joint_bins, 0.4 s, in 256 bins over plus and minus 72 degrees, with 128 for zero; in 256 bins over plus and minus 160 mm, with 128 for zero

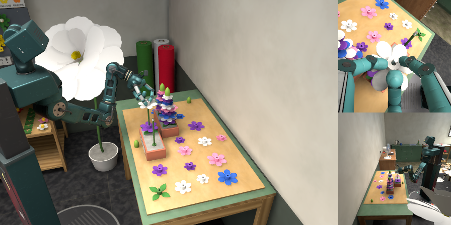R joints -11 45 114 -60 -106 144, 499 -119 998, -15 -75 -64, -95 28 -11, 24, tips 0 -22 143, 15 9 156, 19 -11 99. Torso joints 493. Base. Camera -308 -1026 1731, 61 57 -55, 67 -74 -1

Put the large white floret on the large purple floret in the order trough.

128 107 122 132 141 149 13 128 135 127 128 128 128 128 128 128 128 128 128 128
